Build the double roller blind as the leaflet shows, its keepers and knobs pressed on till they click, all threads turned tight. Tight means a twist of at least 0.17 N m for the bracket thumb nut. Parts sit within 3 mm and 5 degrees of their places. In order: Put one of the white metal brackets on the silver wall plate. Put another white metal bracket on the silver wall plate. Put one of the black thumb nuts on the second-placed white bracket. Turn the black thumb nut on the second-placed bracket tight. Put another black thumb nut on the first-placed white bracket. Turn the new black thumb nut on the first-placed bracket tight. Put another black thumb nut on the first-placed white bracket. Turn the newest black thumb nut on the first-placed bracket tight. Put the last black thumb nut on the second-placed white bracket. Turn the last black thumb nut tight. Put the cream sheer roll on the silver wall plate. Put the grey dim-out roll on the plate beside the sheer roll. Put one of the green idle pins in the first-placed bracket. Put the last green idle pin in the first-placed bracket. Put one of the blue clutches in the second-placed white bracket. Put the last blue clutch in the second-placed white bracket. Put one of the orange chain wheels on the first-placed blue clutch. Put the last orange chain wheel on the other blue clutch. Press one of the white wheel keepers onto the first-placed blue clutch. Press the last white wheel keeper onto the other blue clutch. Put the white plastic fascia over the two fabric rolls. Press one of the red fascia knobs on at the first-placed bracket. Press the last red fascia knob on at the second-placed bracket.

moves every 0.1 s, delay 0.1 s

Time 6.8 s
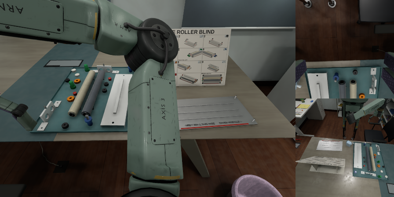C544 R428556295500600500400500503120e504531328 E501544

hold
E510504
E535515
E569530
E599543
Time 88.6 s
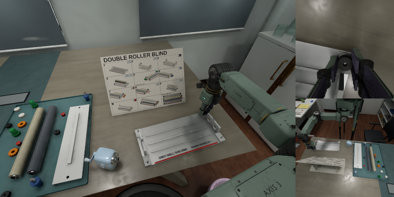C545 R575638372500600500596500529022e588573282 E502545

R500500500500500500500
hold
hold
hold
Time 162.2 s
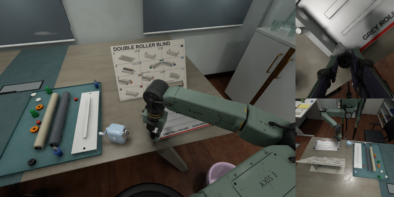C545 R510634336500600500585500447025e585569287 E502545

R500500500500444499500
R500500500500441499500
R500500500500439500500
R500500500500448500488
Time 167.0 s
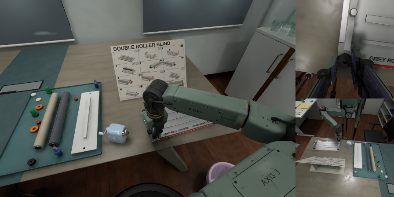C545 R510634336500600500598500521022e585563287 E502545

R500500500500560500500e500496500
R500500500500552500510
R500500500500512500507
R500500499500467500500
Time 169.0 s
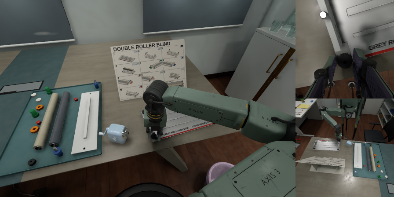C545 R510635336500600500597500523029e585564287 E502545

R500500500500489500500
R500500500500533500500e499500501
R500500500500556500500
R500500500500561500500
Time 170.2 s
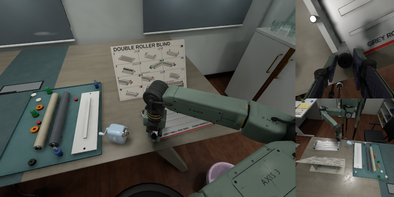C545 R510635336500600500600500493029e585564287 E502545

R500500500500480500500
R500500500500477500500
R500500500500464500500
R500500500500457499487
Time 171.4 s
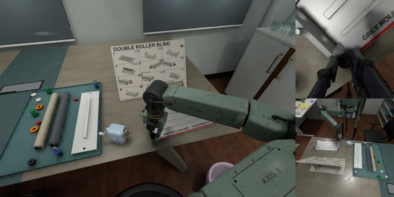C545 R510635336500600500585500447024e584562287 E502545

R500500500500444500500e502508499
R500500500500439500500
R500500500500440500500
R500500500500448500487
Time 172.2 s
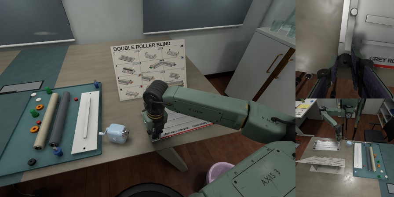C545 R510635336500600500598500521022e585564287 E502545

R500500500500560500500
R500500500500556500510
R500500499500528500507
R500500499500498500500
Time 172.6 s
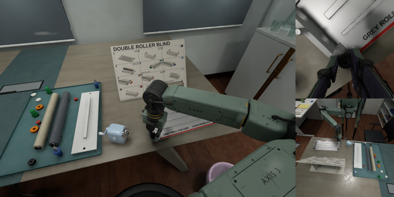C545 R510635336500600500583500444025e585562287 E502545

R500500500500483500500
R500500501500480500500
R500500500500479500500
R500500500500477500500
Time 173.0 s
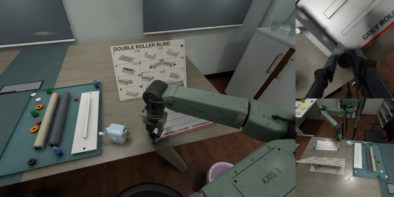C545 R509635336500600500593500464029e585562287 E502545

R500500500500464500500e501507500
R500500500500449500500
R500500500500441500500
R500500500500443500500
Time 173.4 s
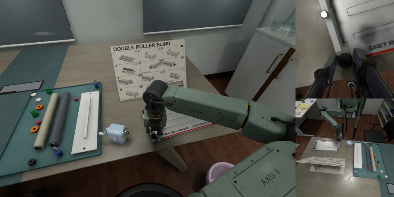C545 R509635336500600500597500523029e585565287 E502545

R500500500500465500500
R501500500500487500500
hold
hold
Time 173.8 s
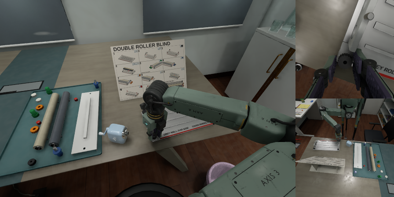C545 R510635336500600500578500562029e585565287 E502545

R500500500500525500487
R499500500500550500500
R499500500500560500500e498496502
R500500500500561500500
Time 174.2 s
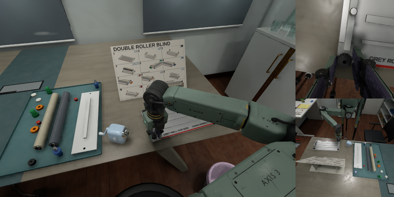C545 R509635336500600500598500521022e585564287 E502545

R500500500500561500500
R500500500500552500506
R500500500500511500500e500501500
R500500500500466500500
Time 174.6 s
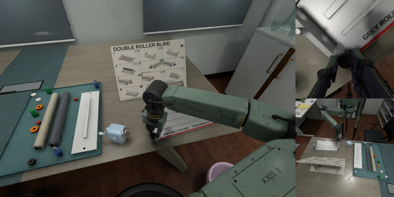C545 R510635336500600500585500447024e585562287 E502545

R500500500500444500500
R500500500500439500500
R500500500499440500500
R500500500499447500487e501507501
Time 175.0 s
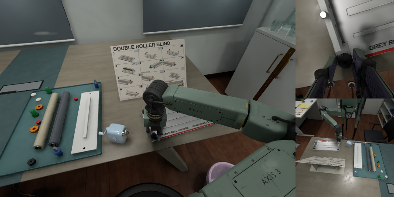C545 R510635336500600500597500523028e585564287 E502545

R500500500500488500500
R500500500501533500500
R500500500500556500500
R500500500500560500500
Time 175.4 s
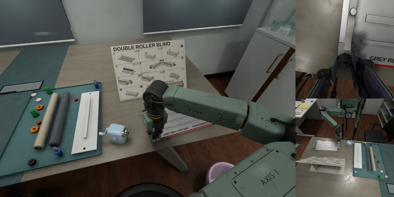C545 R509635336500600500598500521022e585564287 E502545

R500500500500561500500
R500500500500553500510
R500500500500512500507e500502500
R500500500500467500500
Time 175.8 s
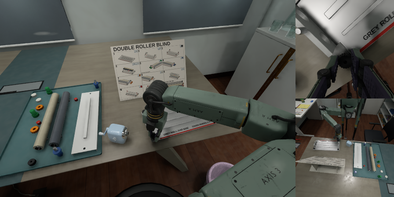C545 R510635336500600500585500447023e585563287 E502545

R500500500500444500500
R500500500500439500500
R500500500500440500500
R500500500500447500487
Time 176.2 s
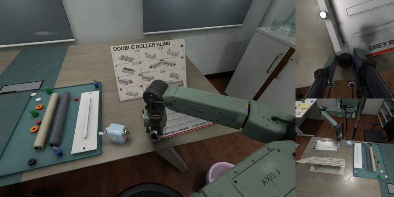C545 R509635336500600500597500522029e585564287 E502545

R500500500500488500500e499502501
R500500500500532500500
R500500500500556500500
R500500500500561500500e499497501
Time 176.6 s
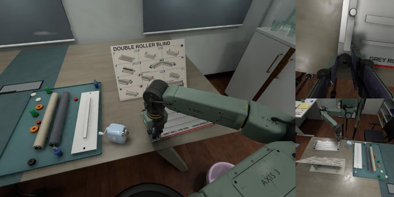C545 R510635336500600500598500521022e585563287 E502545

R500500500500560500500
R500500500500552500510
R499500500500512500506
R499500500500468500500
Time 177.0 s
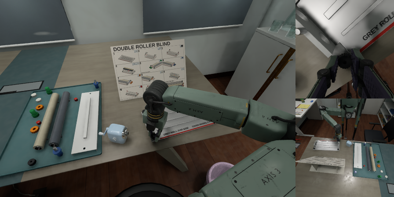C545 R510635336500600500585500447025e585563287 E502545

R500500500500444500500
R501500500500439500500e500506500
R500500500500439500500
R500500500500447500487
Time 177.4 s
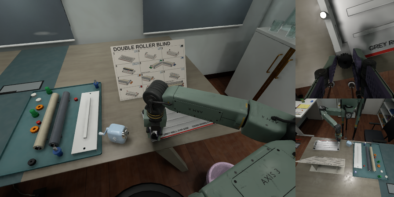C545 R510635337500600500597500523028e585564287 E502545

R500500499500489500500
R500500500500533500500e500500500
R500500500500556500500
R500500500500561500500
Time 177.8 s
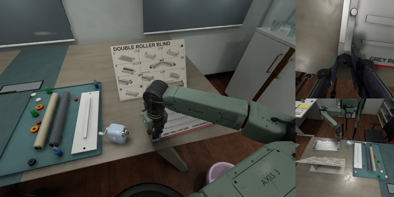C545 R510635336500600500598500520022e585564287 E502545

R500500500500560500500
R500500500500553500510
R500500499500511500507
R500500500500467500500e501506500
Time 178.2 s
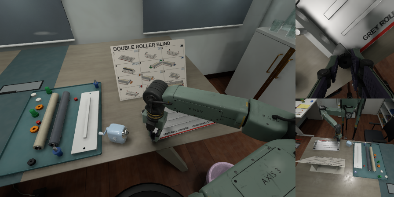C545 R510635336500600500585500447026e585562287 E502545

R500500500500443500500
R500500500500440500500
R500500500500439500500
R500500500500448500487
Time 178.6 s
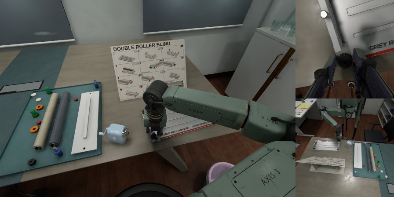C545 R509635336500600500597500523029e585564287 E502545

R500500500500489500500
R500500500500533500500e500500500
R500500500500556500500
R500500500500560500500
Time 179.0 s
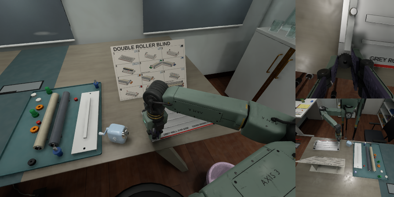C545 R509635336500600500598500521022e585564287 E502545

R500500500500561500500
R500500500500553500510
R500500500500512500507
R500500500500468500500e501507500
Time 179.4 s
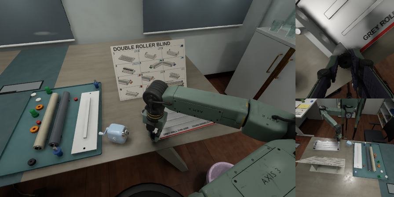C545 R510635336500600500585500448022e585562287 E502545

R500500500499444500500
R500500500499439500500
R500500500500440500500
R500500500500448500492
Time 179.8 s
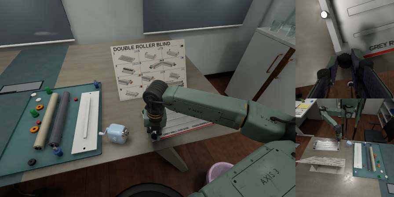C545 R509635336500600500598500522026e585565287 E502545

R500500500500488500500
R500500500500533500500
R500500500500556500500e501499499
R500500500500561500500
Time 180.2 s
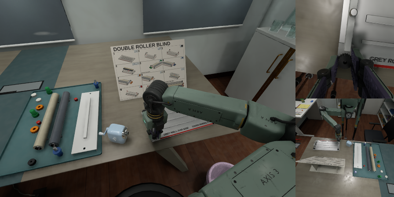C545 R510635336500600500598500521022e585564287 E502545

R500500499500561500500
R500500499500555500510
R500500499500529500507
R500500500500499500500
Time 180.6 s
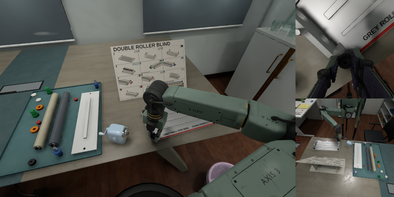C545 R510635336500600500583500444025e585563287 E502545

R500500501500483500500
R500500500500479500500
R500500500500479500500
R500500500500477500500
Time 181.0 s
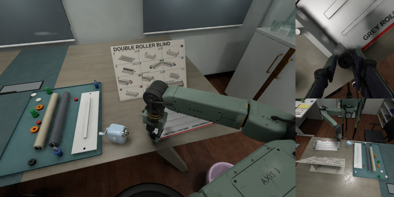C545 R510635336500600500593500464029e585563287 E502545

R500500500500464500500e499504501
R500500500500449500500
R500500500500441500500
R500500500500444500500
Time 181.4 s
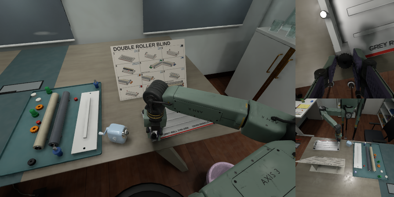C545 R510635336500600500597500523029e585564287 E502545

R500500500500464500500
hold
R500500500500498500500
hold
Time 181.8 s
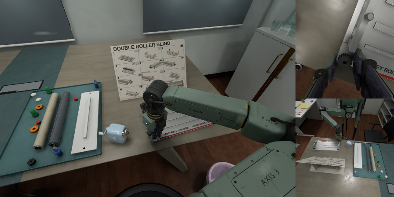C545 R510635336500600500579500562029e585565287 E502545

R500500500500504500487
R500500500500525500500e500500500
R500500500500547500500
R500500500500558500500
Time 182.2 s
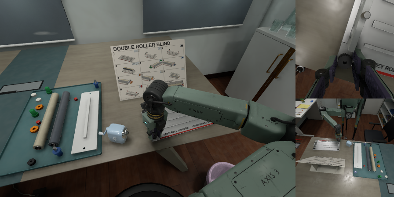C545 R509635336500600500591500541022e585564287 E502545

R500500500500560500500e500497500
R500500500500560500500
R500500500500553500506
R500500500500512500500
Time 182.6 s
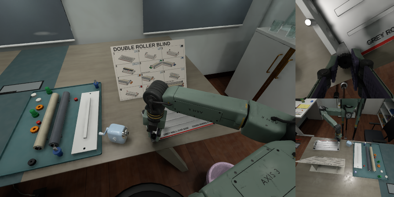C545 R509635337500600500590500457022e585563287 E502545

R500500500500466500500
R500499500500444499500e502507500
R500500500500440499500
R500500500500440500500
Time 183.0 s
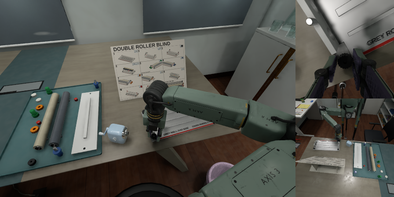C545 R510635336500600500600500501028e585565288 E502545

R500500500500448500487
R500500500500490500500
R500500500500533500500
R500500500500556500500
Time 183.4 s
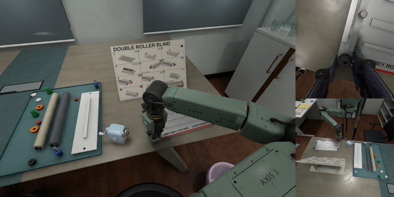C545 R510635336500600500591500541023e585565287 E502545

R500500500500561500500
R500500500500561500500e500498500
R500500500500554500506
R500500500500511500500
